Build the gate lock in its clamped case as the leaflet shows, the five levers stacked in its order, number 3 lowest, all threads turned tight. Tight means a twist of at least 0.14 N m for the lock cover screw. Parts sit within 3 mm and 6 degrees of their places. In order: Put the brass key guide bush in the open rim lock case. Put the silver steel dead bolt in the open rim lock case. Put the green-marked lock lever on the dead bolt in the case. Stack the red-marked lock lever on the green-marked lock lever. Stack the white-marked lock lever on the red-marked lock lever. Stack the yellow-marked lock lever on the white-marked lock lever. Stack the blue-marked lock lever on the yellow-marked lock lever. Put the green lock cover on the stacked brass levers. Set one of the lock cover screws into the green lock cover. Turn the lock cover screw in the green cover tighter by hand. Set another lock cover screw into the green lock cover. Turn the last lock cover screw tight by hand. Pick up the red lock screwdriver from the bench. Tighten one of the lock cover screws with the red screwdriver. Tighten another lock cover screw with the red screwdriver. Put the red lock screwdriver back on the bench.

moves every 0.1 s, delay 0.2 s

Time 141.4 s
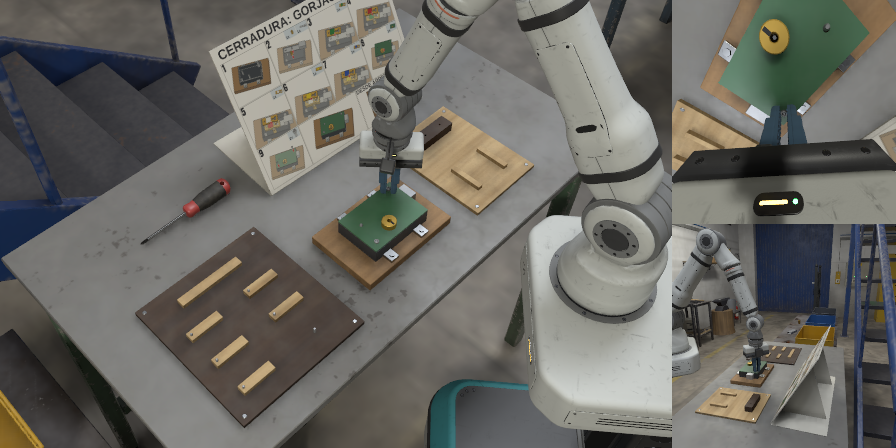C552 R523770484500600500403500525008e556628458

R500499502500557500500
R500499502501557500500
R500499502501558500500
R500499502501557500500
R500499501501557500500
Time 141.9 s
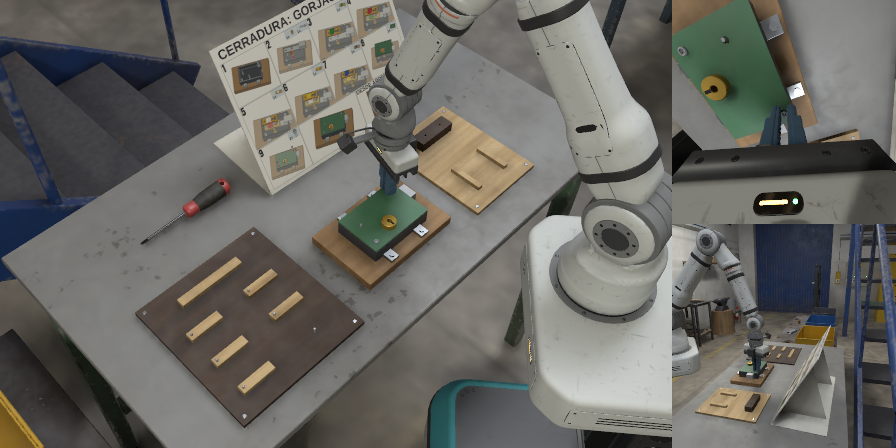C552 R522770484500600500472500596008e556628458

R500499501501553500510
R500499501501534500507
R500499501500513500500
hold
R501500500500496500500
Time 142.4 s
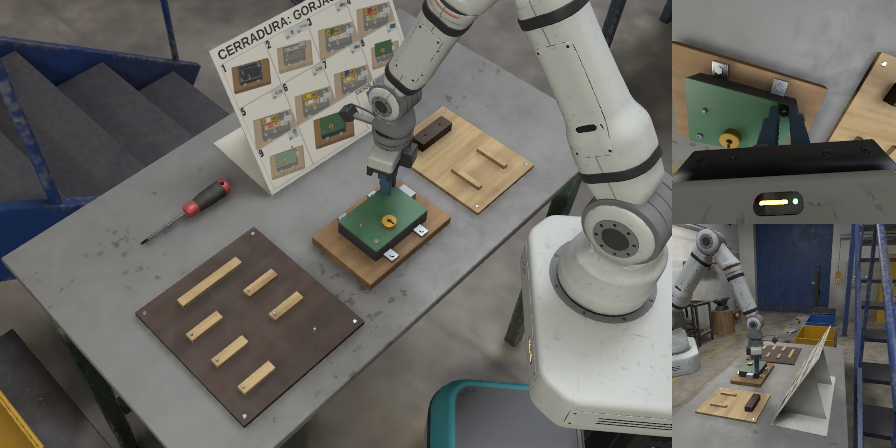C552 R522770485500600500542500591015e556628458

R500500500500477500500
R500500500500456500500
R500500500500445500500
R500500500500443500500
R500500500500443500500
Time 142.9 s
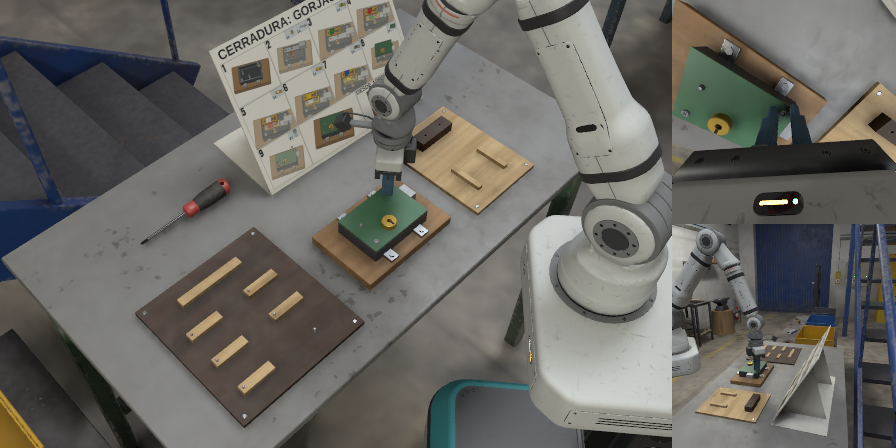C552 R522770485500600500491500600015e556628458

R500500500500443500500
R501500499499443500500
R501499499499443500500
R500499500500443500500
R500500500500443500500
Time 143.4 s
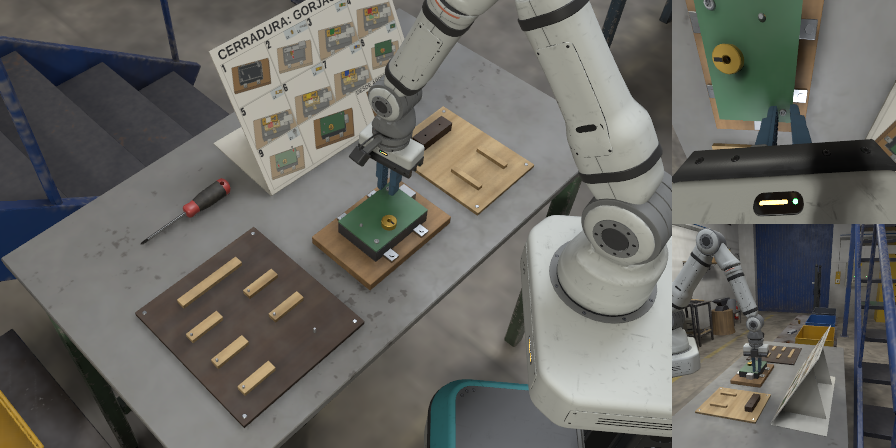C552 R523770484500600500409500543015e556628458

R500500500500443500500
R500500500500444500500
R500500500500444500500
R500500500500443500500
R500500500500443500500
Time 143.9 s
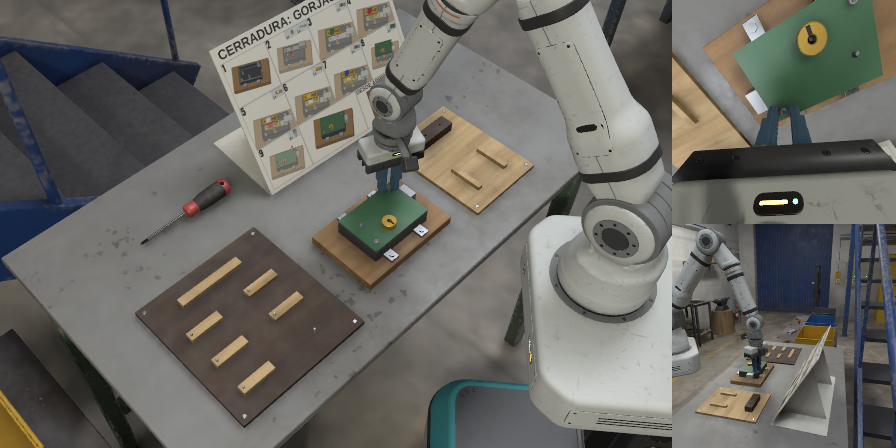C552 R522770485500600500417500444015e556628458

R501500500500443499500
R501500500500443499500
R500500500500443500500
R500499500500443500500
R500499500500443500500
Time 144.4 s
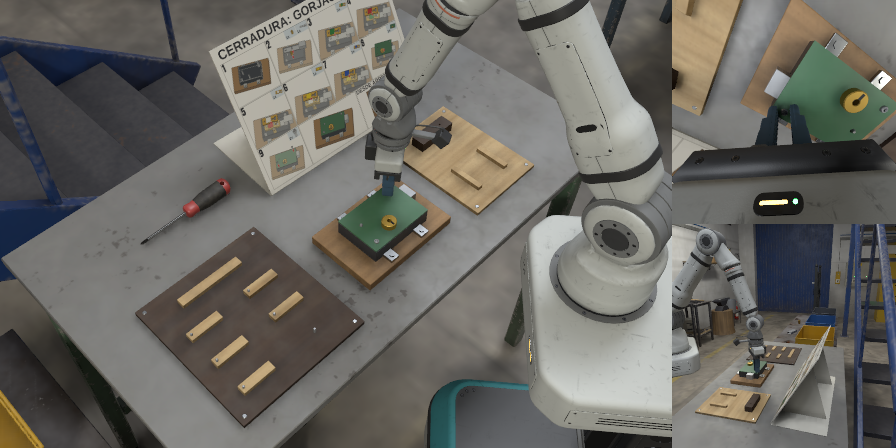C552 R522770485500600500506500400015e556628458

R500500500500443500500
R500500500500443500500
R500500500500443500500
R500500500500443500500
R500500500500443500500
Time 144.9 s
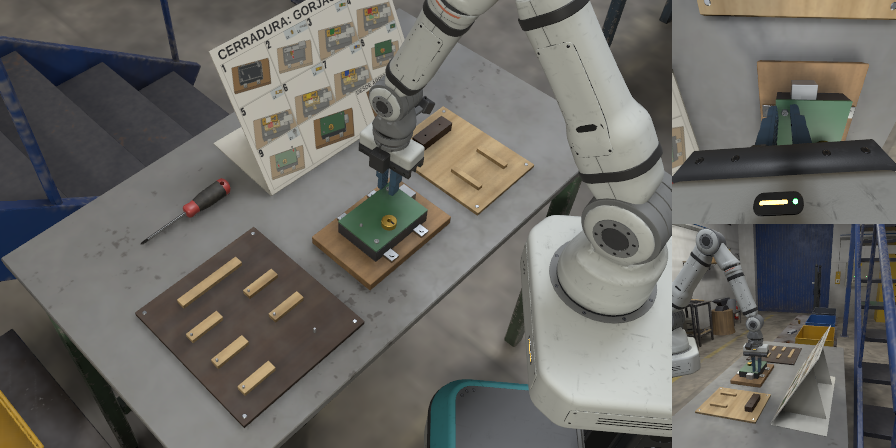C552 R522770485500600500589500454015e556628458

R500500500500447500500
R500499500500466500500
R500499500500487500500
hold
R500500500500500500485
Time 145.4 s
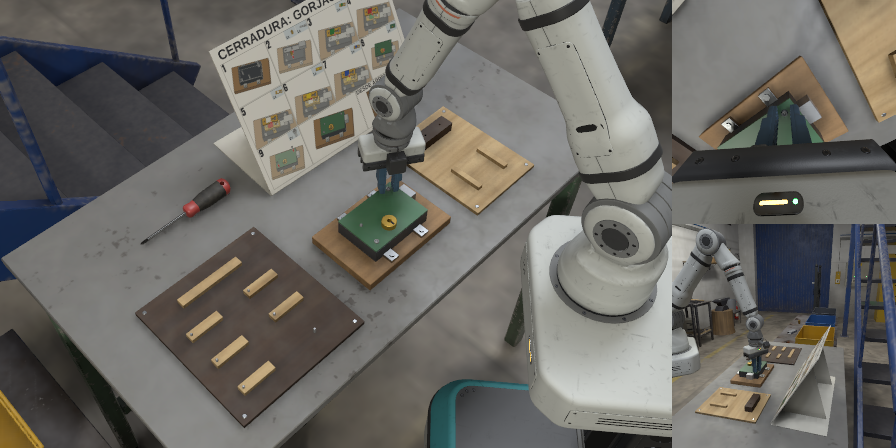C552 R522770485500600500597500525015e556628458

hold
hold
hold
hold
hold
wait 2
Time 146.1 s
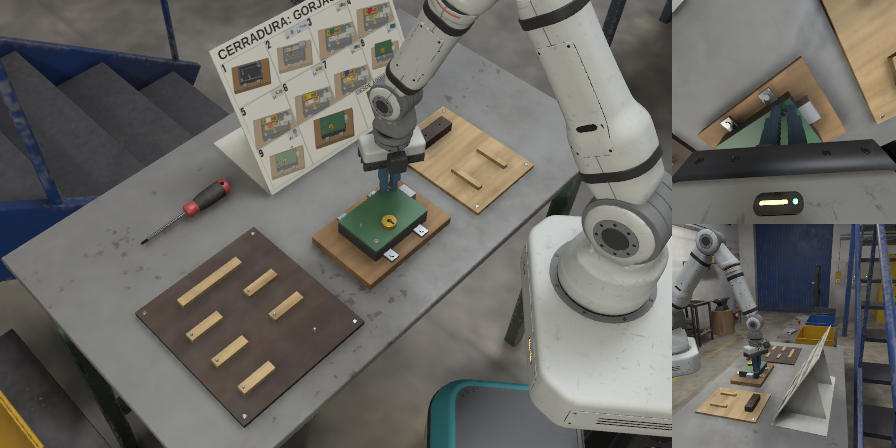C552 R523770485500600500597500525008e556628458

R500500500500522500500
R500500500500544500500
R500500500500553500500
R499500500500553500500
R499500500500554500500
R499500500500554500500
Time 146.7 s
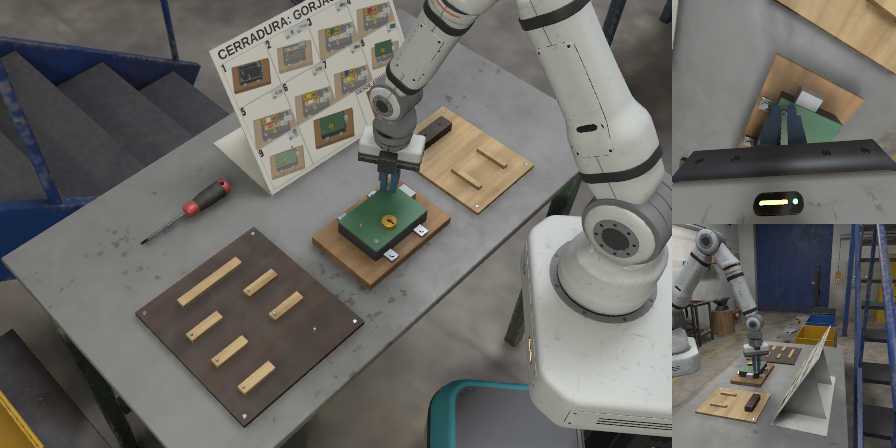C552 R523770485500600500590500457008e556628458

R499500500500554500500
R499500500500554500500
R498500501501553500500
R498500501501553501500
R498500501501554501500
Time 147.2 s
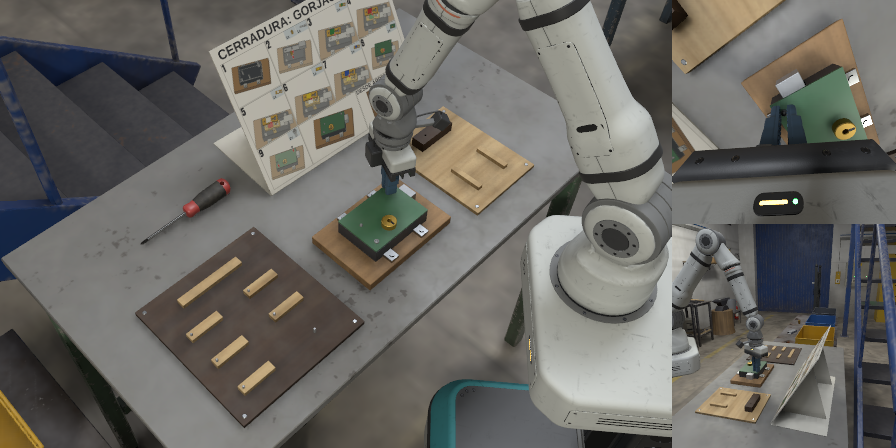C552 R523770484501600500515500401008e556628458

R498500501500554501500
R498500501500554500500
R498500502501554500500
R499500502501554501500
R499500502501554501500
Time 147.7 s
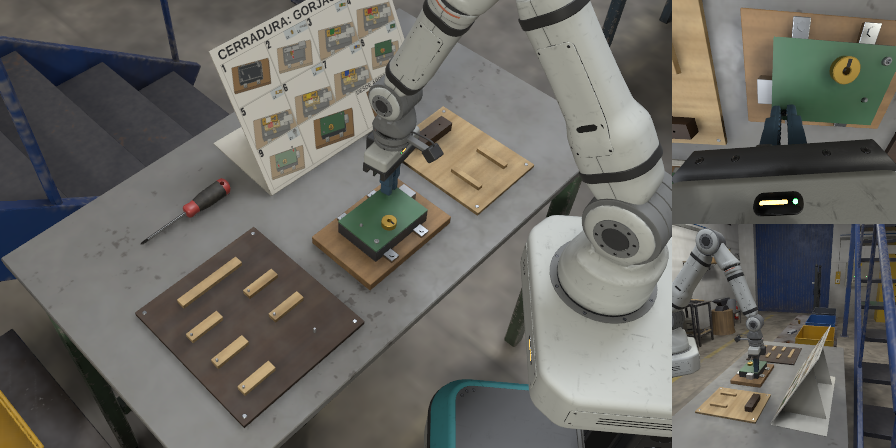C552 R523770484501600500426500432008e556628458

R499500502501554500500
R499500502501553500500
R499500502501553500500
R499500502501554501500
R499500501501554501500
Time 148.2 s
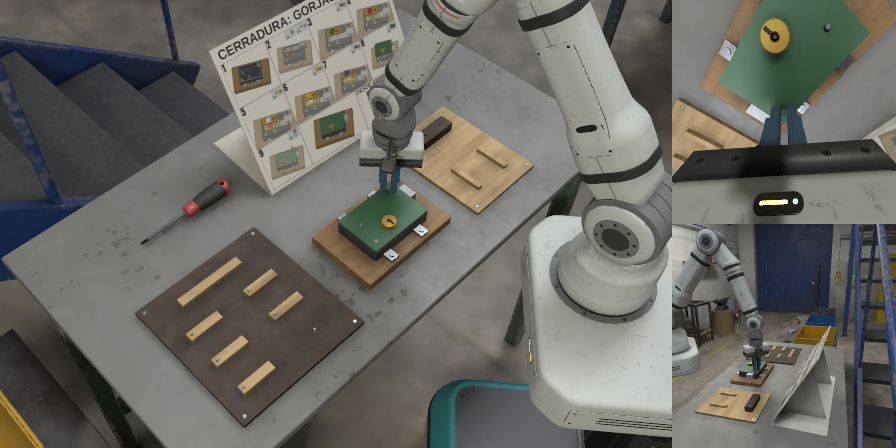C552 R523770484500600500403500523008e556628458

R499500500500550501500
R499500501500532500500
R499500501500513500500
hold
hold
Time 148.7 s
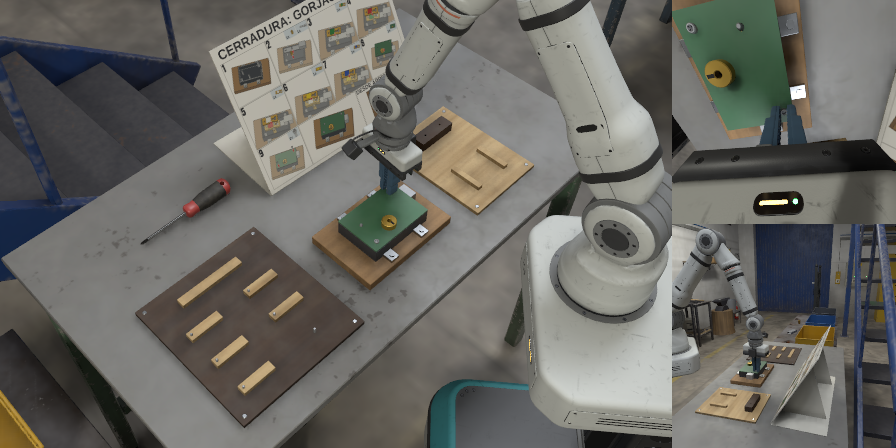C552 R523770484500600500438500579008e556628458

R499500501500500500510
R499500501500500500507
hold
hold
R500500500500496501500
R500500500500477501500
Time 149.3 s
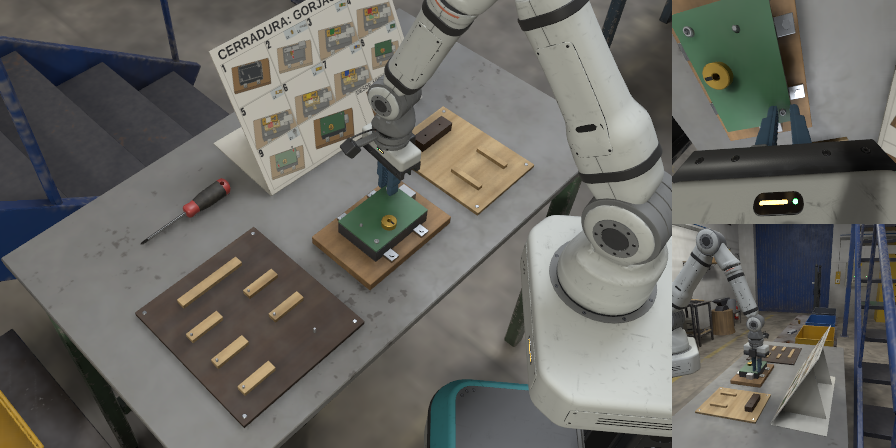C552 R522770485500600500439500579015e556628458

R500500500500456500500
R501500500500445500500
R500500500500443500500
R500499500500443500500
R500499499500447500500
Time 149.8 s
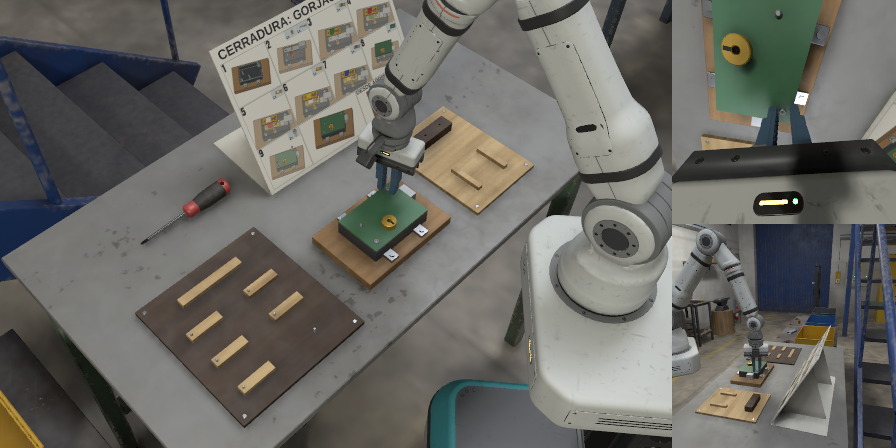C552 R522770485500600500404500528015e556628458

R500500499500466500500
R500500500500487500500
hold
R501500500500500500485
hold
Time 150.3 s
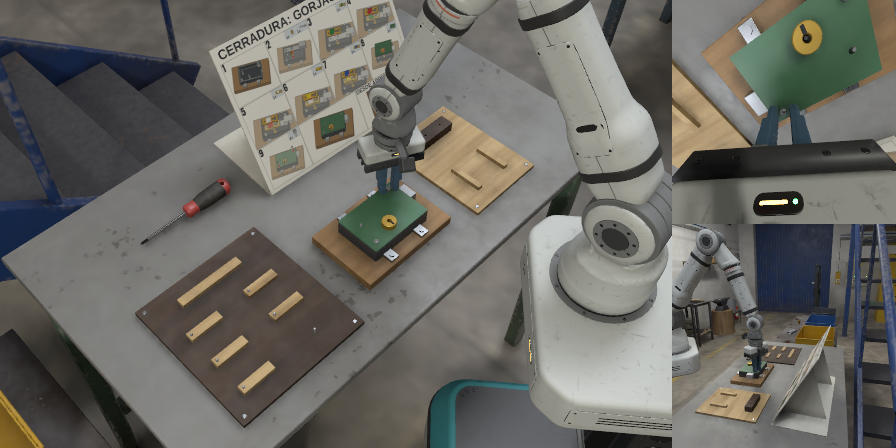C552 R522770485500600500406500467015e556628458

R500500500
hold
hold
hold
R500500500500521500500
